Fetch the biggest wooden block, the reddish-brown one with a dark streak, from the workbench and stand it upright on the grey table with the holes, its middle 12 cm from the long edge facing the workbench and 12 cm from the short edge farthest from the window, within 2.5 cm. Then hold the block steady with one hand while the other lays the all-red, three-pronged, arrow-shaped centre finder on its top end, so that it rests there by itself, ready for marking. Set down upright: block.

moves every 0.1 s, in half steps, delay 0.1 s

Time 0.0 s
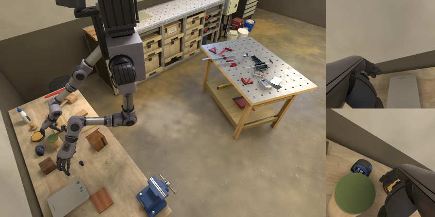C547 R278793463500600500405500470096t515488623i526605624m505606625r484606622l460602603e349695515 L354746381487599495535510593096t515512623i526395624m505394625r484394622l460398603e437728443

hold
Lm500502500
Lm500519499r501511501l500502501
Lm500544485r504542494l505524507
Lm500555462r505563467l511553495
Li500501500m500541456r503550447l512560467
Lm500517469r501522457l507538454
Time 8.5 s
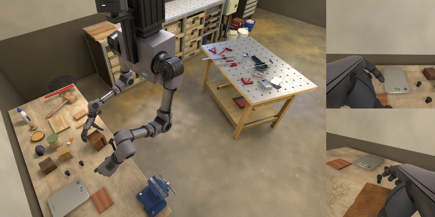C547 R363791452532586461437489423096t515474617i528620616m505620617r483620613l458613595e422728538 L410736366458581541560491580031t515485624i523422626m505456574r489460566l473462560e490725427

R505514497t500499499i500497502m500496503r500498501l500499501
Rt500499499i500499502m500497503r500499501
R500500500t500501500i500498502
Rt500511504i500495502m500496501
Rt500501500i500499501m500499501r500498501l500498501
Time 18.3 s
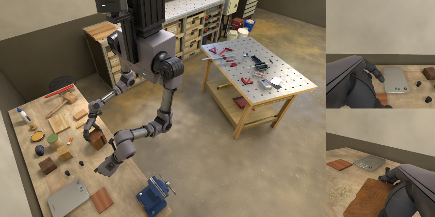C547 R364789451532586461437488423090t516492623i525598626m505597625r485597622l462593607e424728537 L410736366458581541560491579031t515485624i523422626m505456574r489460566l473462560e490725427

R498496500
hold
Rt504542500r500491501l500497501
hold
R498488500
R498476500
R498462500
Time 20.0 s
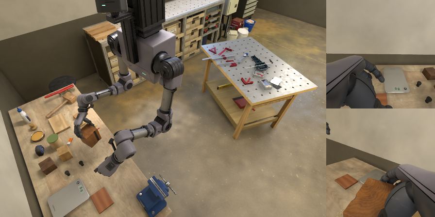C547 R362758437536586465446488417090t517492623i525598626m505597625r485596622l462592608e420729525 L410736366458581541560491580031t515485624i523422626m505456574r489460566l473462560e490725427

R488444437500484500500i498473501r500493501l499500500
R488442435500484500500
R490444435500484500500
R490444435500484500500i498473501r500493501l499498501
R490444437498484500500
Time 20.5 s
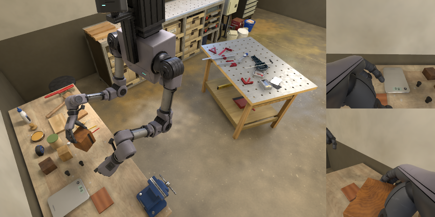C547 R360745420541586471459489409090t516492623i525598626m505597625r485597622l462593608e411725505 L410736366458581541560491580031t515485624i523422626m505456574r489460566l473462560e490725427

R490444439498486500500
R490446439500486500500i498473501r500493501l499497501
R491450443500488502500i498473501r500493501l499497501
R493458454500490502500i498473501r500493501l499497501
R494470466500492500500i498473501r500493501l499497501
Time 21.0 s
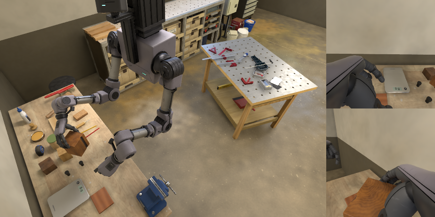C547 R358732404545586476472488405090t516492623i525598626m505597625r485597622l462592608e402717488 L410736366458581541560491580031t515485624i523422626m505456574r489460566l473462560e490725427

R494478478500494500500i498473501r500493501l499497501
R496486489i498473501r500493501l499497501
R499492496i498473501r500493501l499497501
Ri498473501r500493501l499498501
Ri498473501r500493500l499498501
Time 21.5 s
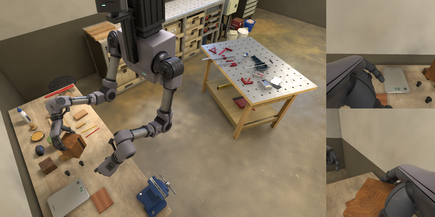C547 R358728399546586478476488404090t516492623i525598626m505597625r485597622l463592608e399713482 L410736366458581541560491580031t515485624i523422626m505456574r489460566l473462560e490725427

Ri498473501r500493500l499498500
Ri498473501r500493501l498498500 B498501504
Rt503540500i498473501r500492501l498499500 B495503512
Ri498473501r500492501l499499501 B491506521
Ri498472501r500493501l499499501 B488509529
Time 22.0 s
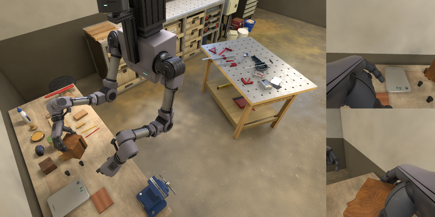C547 R360728398546586479478488403090t516492623i525598626m505597625r485597622l462592607e400713482 L412736366458581540559491580031t515485624i523422626m505456574r489460566l473462560e492725428

Ri498472501r500493501l499499501 B485511537
Ri498472501r500493501l498498500 B481512545
Ri498472501r500493501l498497501 B478514552
Ri498472501r500493501l498499500 B475516558
Ri498472501r500493501l498499500 B473518564
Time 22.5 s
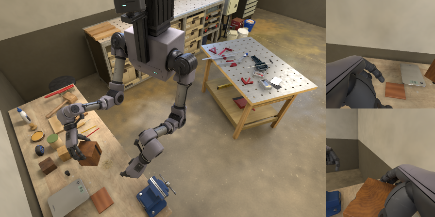C547 R390728383549586487494488401090t517492623i525598626m505597625r485597622l462592608e413713474 L447736361451581533544491589031t515485624i523422626m505456574r489460566l473462560e512725434

Ri498472501r500493501l498496501 B470519569
Ri498472501r500493500l498500500 B468520574
Rt501540500i498472501r500493500l498501499 B466520578
Ri498472501r500493500l498502499 B465521580
Ri498472501r500492501l498500500 B464522583
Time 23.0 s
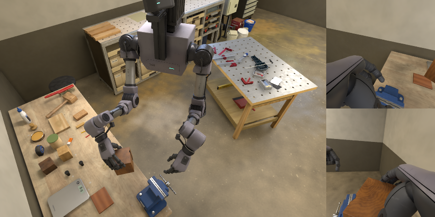C547 R441728372550586501521488403090t517492623i525598626m505597625r485597622l463591608e439713466 L502736366444581518519491598031t515485624i523422626m505456574r489460566l473462560e544725453

Ri498472501r500492501l498500500 B465522583
Ri498472501r500492501l498500500 B464521583
Ri498472501r500492501l498497501 B464521583
Ri498472501r500492501l498497501 B465521581
Ri498472501r500492501l498497501 B467521577
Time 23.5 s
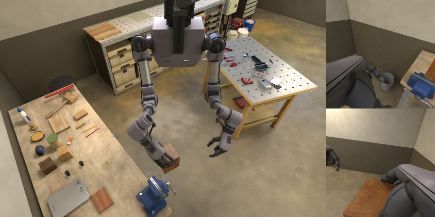C547 R502728377548586516550488414090t516492623i525598626m505597625r485597622l463592608e470713465 L562736390441581500488490599031t515485624i523422626m505456574r489460566l473462560e574725486

Ri498472501r500492501l498499500 B468520575
Ri498472501r500492501l498499500 B470519571
Ri498472501r500492501l497500500 B472517565
Ri498472501r500493501l497501499 B474516561
Ri498472501r500493501l497501499 B477515554
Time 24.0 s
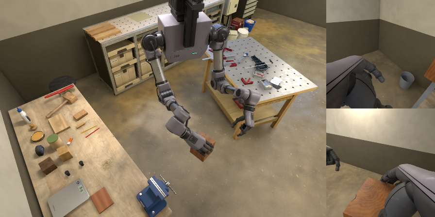C547 R550728395542586528571488431090t517492623i525598626m505597625r485597622l463591608e497713472 L604736424443581485462491592031t515485624i523422626m505456574r489460566l473462560e591725521

Ri498472501r500493501l497499500 B481513546
Ri498472501r500493501l497501500 B484511539
Ri498472501r500493501l497501499 B487509532
Ri498472501r500493501l497500500 B490507524
Rt502539500i498472501r500493501l497499500 B494504516
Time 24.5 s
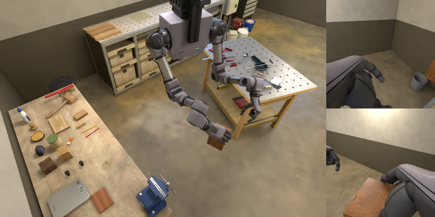C547 R575728412537586534581488442090t517492623i525598626m505597625r485597622l462592608e512713480 L624736448446581476448491585031t515485624i523422626m505456574r489460566l473462560e597725543

Ri498472501r500493501l497499500
Ri498472501r500493501l497499500 B500502504
Ri498472501r500493501l497499500 B501505510
Ri498472501r500493501l497499500 B502510519
Ri498472501r500493501l497499500 B503513528
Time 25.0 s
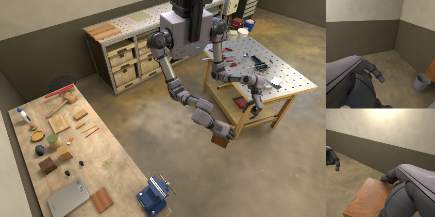C547 R581728415536586536583488445090t516492623i525598626m505597625r485597622l462592607e515713482 L629736453447581474445491583031t515485624i523422626m505456574r489460566l473462560e598725548

Ri498472501r500493501l497499501 B504517536
Ri498472501r500493501l497499501 B505520543
Ri498471501r500493501l497498501 B506524550
Ri498471501r500493501l497499500 B507527556
Ri498471501r500493501l497497501 B507530562
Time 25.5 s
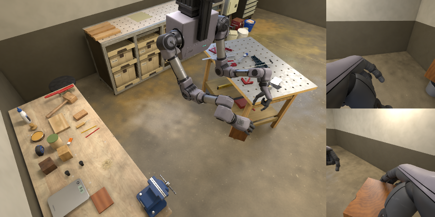C547 R612728427530586541590488459090t516492623i525598626m505597625r485597622l462592608e535713483 L654736472452581467433491574031t515485624i523422626m505456574r489460566l473462560e608725560

Ri498471501r500493500l497497501 B507532568
Ri498471501r500493500l497499500 B508534571
Ri498471501r500493500l497498500 B508536575
Ri498471501r500492501l497498500 B508538579
Ri498471501r500492501l497500500 B508539581
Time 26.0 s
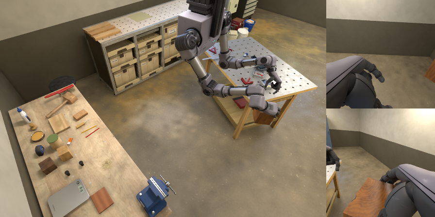C547 R660728459518586547598488484090t517492623i525598626m505597625r485597622l463591608e570713492 L688736513462581455416491553031t515485624i523422626m505456574r489460566l473462560e620725586

Ri498471501r500492501l496501499 B509540584
Ri498471501r500493501l496501499 B509540584
Ri498471501r500493501l497499500 B508540585
Ri498471501r500493501l496500499 B508539582
Ri498471501r500493501l496501499 B508539581
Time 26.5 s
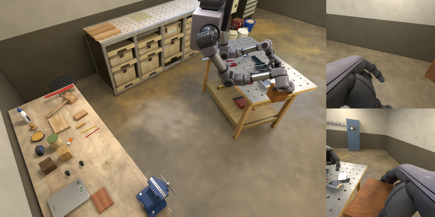C547 R700728505504586550599488512090t517492623i525598626m505597625r485597622l463591608e607713514 L712736565476581446404491528031t515485624i523422626m505456574r489460566l473462560e626725619

Ri498471501r500493501l496501499 B508537577
Ri498471501r500493501l496501499 B508536575
Rt502538501i498471501r500493501l496501499 B508533569
Ri498471501r500493501l496501499 B507530564
Ri498471501r500493500l496501499 B506527558
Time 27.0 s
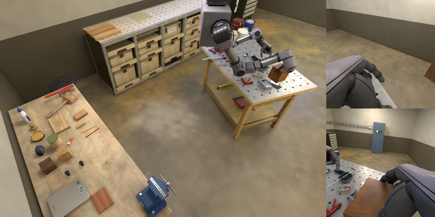C547 R726728567489586549590488541090t517492623i525598626m505597625r485597622l463591608e634713544 L719736627494581442400491498031t515485624i523422626m505456574r489460566l473462560e622725650

Ri498471501r500493500l496501499 B506525554
Ri499471501r500493500l496501499 B506522547
Ri499471501r500492501l496501499 B505518538
Ri499471501r500492501l496501499 B504514530
Ri499471501r500492501l496501499 B503510522
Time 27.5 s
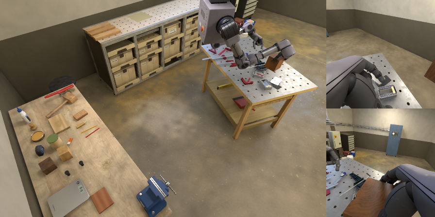C547 R733728604480586546582488557090t517492623i525598626m505597625r485596622l463591608e646713567 L715736663504581441402491480031t515485624i523422626m505456574r489460566l473462560e615725669

Ri499471501r500493501l496501499 B502507515
Ri499471501l496501499
Ri499471501l495501499
Ri499471501l495501499
Ri499471501l495501499
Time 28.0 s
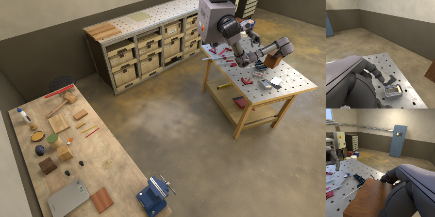C547 R733728611479586546580488559090t517492623i525598626m505597625r485596622l463591608e648713573 L713736669506581442403491477031t515485624i523422626m505456574r489460566l473462560e613725673

Ri499471501l495501499
Ri499471501l495501499
Ri499471501l495501499
Rt501538501i499471501l495501499
Ri499471501l495501499
Ri499471501l495501499
Ri499471501l495501499
R502500498i499471501l495501499 L500504500
R502508498i499471501l495501499e502510500 L500512500e500512500
R500516498t502538501i499471501l495501499e502522500 L502520500e502522500
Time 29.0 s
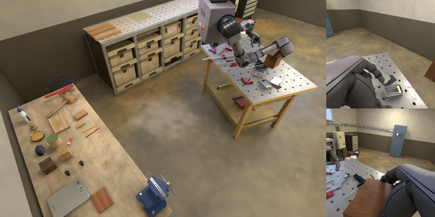C547 R733728612479586546580488559090t517492623i525598626m505597625r485597622l463591608e648713573 L713737670506581442403491476031t515485624i523422626m505456574r489460566l473462560e613725673

R500524500i499471501l495502499e502532500 L502528500e502532500
R502532500i499471501l495502499e502536500 L502534500e500538500
R502540500i499471501l495501499e500542500 L500544500e498542500
R500548498i499471501r500493501l495498500e498544498 L500552500e496544499
R500544498i499471501l495498500e500542498 L500550500e496542499
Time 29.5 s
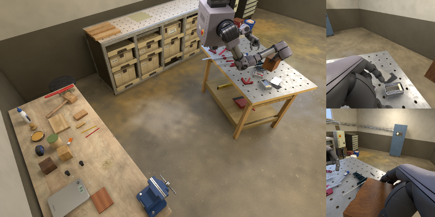C547 R733737612479586546580488559090t517492623i525598626m505597625r485597622l462593608e648722573 L713746670506581442403491476031t515485624i523422626m505456574r489460566l473462560e613734673

R502538498i499471501l495501499e502540500 L502542500e500542500
R502538500i499471501r500494500l494502499e502542500 L502544500e500542500
R502536500i499471501l494502499e502540500 L502540500e500542498
R500536500i499471501l495500499e502540500 L500540498e500542498
R502536498i499471501r500492501l495497500e502540498 L500540498e500542498
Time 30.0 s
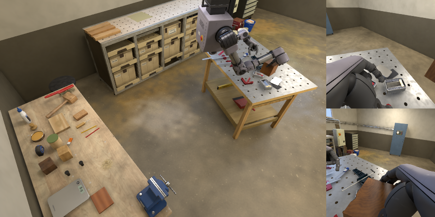C547 R733749612479586546580488559090t516492623i525598626m505597625r485597622l462593607e648734573 L713758670506581442403491476031t515485624i523422626m505456574r489460566l473462560e612745673

R502536498i499471501r500492501l494499500e502542498 L502542500e500542500
R502538498i499471501r500492501l495498500e502542500 L500544500e500542502
R502536500i499471501r500493501l495498501e502540500 L502540500e500542500
R502538500t502537501i499471501r500493501l495498501e500542500 L502542500e500542500
R500536498i499471501r500493501l495498501e502542500 L502540500e500542500
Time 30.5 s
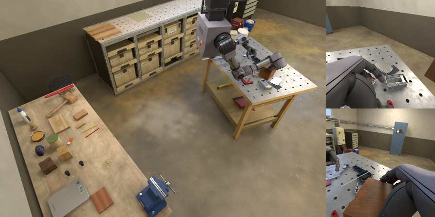C547 R733761612479586546580488559090t516492623i525598626m505597625r485596622l462594607e648745573 L713769669506581442403491477031t515485624i523422626m505456574r489460566l473462560e612756673

R500538498i499471501r500493501l495498500e500542498 L500542500e500542500
R502536498i499471501r500493501l495497500e502540500 L500538500e500542500
R502536500i499471501r500493501l495497501e502540500 L500540500e500542500
R502536500i499471501r500493501l495500500e502540500 L502542500e500542500
R502538498i499470501r500494500l494501499e500540500 L502542500e500542500
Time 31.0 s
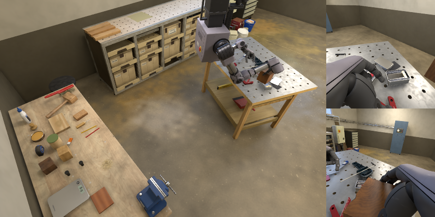C547 R733772612479586546580488559090t517492623i525598626m505597625r485596622l463592608e648756573 L713781670506581442403491476031t515485624i523422626m505456574r489460566l473462560e612768673

R502538498i499470501r500494500l495497500e502540498 L502540500e500542500
R502536498i499470501l495497500e502542500 L502540500e500542500
R502534500i499470501r500492501l495500499e502540500 L500540500e500542500
R502536500t501538501i499470501r500492501l494502499e502540500 L500540500e500542500
R500536500i499470501r500492501l494502499e502542500 L502542500e500542500
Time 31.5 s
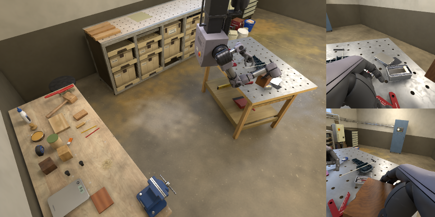C547 R733783612479586546580488559090t517492623i525598626m505597625r485596622l463591608e648767573 L713792670506581442403491476031t515485624i523422626m505456574r489460566l473462560e612779673

R500536498i499470501r500493501l494500499e500542500 L502542500e500542500
R502536498i499471501r500493501l495497500e502542498 L502540500e500542500
R502532498i499471501r500493501l495497501e504540501 L500534500e502542500
R502522500i499470501r500493501l494500499e504534501 L500524500e504536501
R502510500i499470501r500493501l494501499e502522502 L502516500e502524500
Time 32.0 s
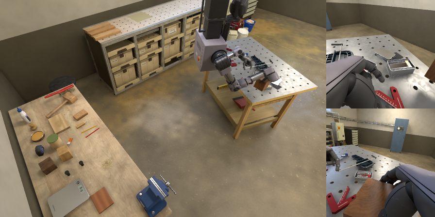C547 R733794611479586546580488559090t516492623i525598626m505597625r485597622l463592608e648779573 L713803670506581442403490476031t515485624i523422626m505456574r489460566l473462560e612790673

R502502500i499470501r500493501l494499500
R502498498i499470501r500493501l494500499
Ri499470501r500493500l494500499
Ri499470501r500494500l494500499
Ri499470501r500493500l494501499
R502498500i499470501r500492501l494501499 L500502500t500498500i500502500
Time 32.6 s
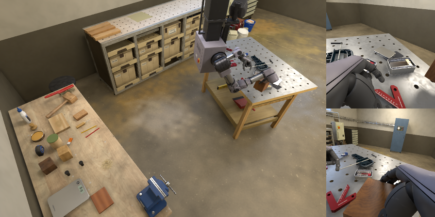C547 R733796612479586546580488559090t516492623i525597626m505597625r485597622l463592608e648781573 L713804670506581442403491476031t515485624i523422626m505456574r489460566l473462560e613793673

R500508502t502538501i499470501r500492501l494501499 L496520501t500495500i500504500l500500499
R493522503i499470501m500486500r500492501l494500499 L489540504t500499500i500501500
R489532504500498498500i499470501r500493501l494500499 L485558503500498500500
R489536506i499470501r500493501l494501499 L484568499i500499500
R493536505i499470501r500493501l494501499 L492568490l500500501
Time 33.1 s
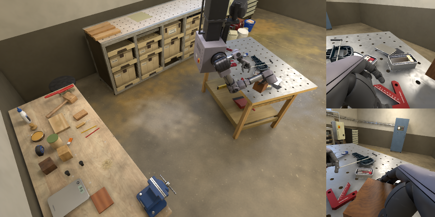C547 R732801612479586546579488560090t516492623i525597626m505597626r485596622l463592608e646783573 L711812670506581442403490476028t515483624i523423626m505456574r489460566l473462559e609794674

R495532503498500500500i499470501r500493501l494501499 L497562485
R498530502i499470501r500493501l493501499 L501556482
R500526500i499470501r500493501l493501499 L501550482
R500524498i499470501r500493500l493501499 L503542484
R502520498t503538501i499470501r500494500l493501499 L504536489
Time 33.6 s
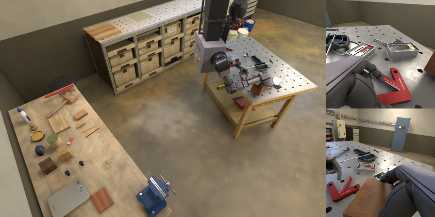C547 R730810613479587545579488560090t516492623i525597626m505597626r485597622l462592608e643784574 L710828667507581442403490476029t515484624i523423626m505456574r489460566l473462560e605795669

R502514500i499470501r500493500l493500499 L504530491
R502512500i499470501r500492501l493500499 L502526492
R500508498i499470501r500492501l493500499 L501520494
R500504498i499470501r500492501l493501499 L501514496
R500504500500500500500i499470501r500493501l493501499
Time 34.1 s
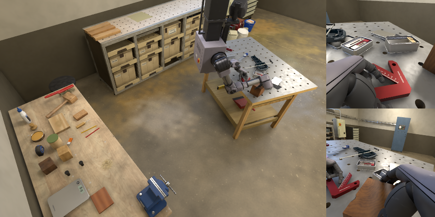C547 R730815613479587545579488560090t517492623i525598626m505597626r485596622l463592608e642785573 L710836664507581442403490476029t515484624i523423626m505456574r489460566l473462560e605795666

Rt501538501i499470501r500493501l493501499
Ri499470501r500493501l493501499
Ri499470501r500493500l493501499
R500508500t500530502i499476502m500489500r500495500l496501499 Lt500498500i500501500
R500504500t500511502i500491501m500496500r500498500l498500500 L498504498t500495500i500505500
R500500500500500500500t499500500i500500501m500501500r500500501 L498502498t500492500i499508500
R500500500t500499500i500500501r500501500 Lt500490500i499511500
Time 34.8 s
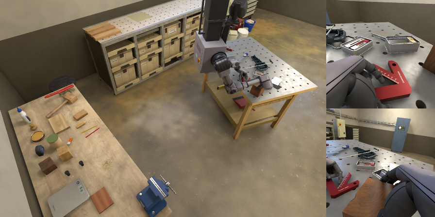C547 R730815613480587545579487560091t518491623i525598626m505597626r485596622l463592608e642785573 L711836664508581442403491476026t515482624i523425626m505456574r489460566l473462560e605795666

Ri500499500r500501500l500501500 L498502500t500489500i499512500
Rt499500500i500498500m500501500r500501500l500502499 Lt500489500i499511500
Rt499499500i500501500m500503500r500503500l499503499 Li499505500
Rt499496499i500505499m500507500r499506500l499505498 Lt500486496i499514495m500500499r500500499l500500499
Rt498494498i501509497m500509498r499510498l498510495 Lt502470487i498529485m500500497r500500497l500500497
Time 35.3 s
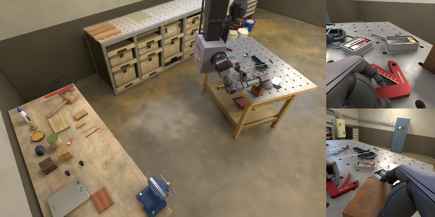C547 R730815613480587545579487560096t518488623i526602625m505599626r485599622l462594607e642785573 L711836664507581442403491476011t516473626i522437627m505456574r489460566l473462560e605795666

R502500498504500503500t497492496i501511494m500511496r499511496l498510494 Lt504458478i497539475
R503502496505500505500t497492495i502515492m500511495r499511495l497511493 Lt505457478m500500497r500500497l500500497
R503502494509500508500t499492496i501510493m500511494r499509494 Lt506456478i497540475m500500497r500500497l500500498
R503502494510500510500r499507495 Lm500500497l500500498
R505502493512500513500t500498499l499504497 Lm500500497r500500497l500500498
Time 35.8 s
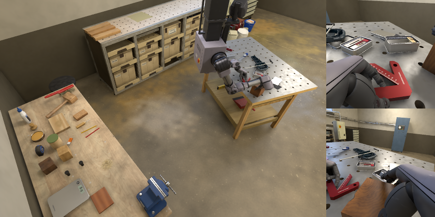C547 R731815613477584548579487560096t515477617i527616620m505615620r483614617l459607600e643785571 L711836664507581442404490476008t514472624i522439625m505456570r489460562l473462556e605795666

R505504493513500515500i500501499r500502499l499504497 L498502502
R506504491517500516500l499504497 L498494502i497540474m500500497r500499497l500499498
R506504491519502516500 L498484502
R506508489519502518500 L500468500m500500497r500499498l500499498
R506510491519502518500 L502454500t513464484i497536479m500500497r500499498l500499498
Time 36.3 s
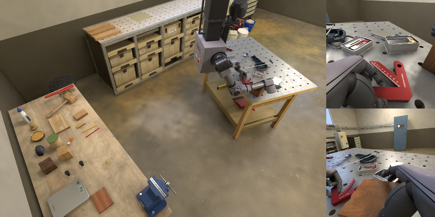C547 R732816611467573559581490558096t515476617i527618617m505619618r483619614l458613595e648783564 L710835664506581442404490476007t509470623i522440625m505456566r488459558l473461553e605796666

R507508493519502518500 L502440500t514468487i497533482
R505510495517502518500 L502428500t515464484i497536479m500499498r500499499l500499499
R505510497515500515500 L502416498t515460480i497539475r500499499
R505510497512500511500 L505410495498504500500t514458479i497541474
R502510498511502508500 L509416485498516500500i497541473
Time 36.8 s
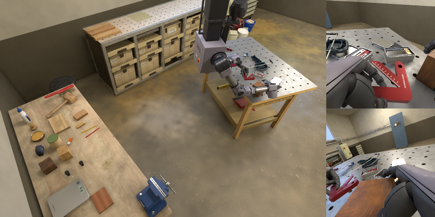C547 R733817610456556570583494556096t517476617i527618617m505619618r483619614l458613595e655779559 L710818664507581442404491475007t510470623i522439626m505455562r488458556l472460551e607795665

R502508500511502508500t498498499 L513428476500526500500
R502506500509502508500t499497499 L514450472500528500500t513459479i497542473
R502504500505500505500t499497499 L513470474500526500500
L510486480498522500500
L507492487498514500500
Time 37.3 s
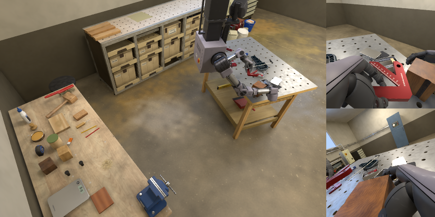C547 R733819610453547575584496555096t515474616i527618617m505619618r483619614l458613595e658777557 L713802658496581442401491494008t512470624i522438626m505455562r488457555l472460551e618792665

L503496494500508500500
Rt500501500
hold
Lt512459479i497544472
Rt500499500
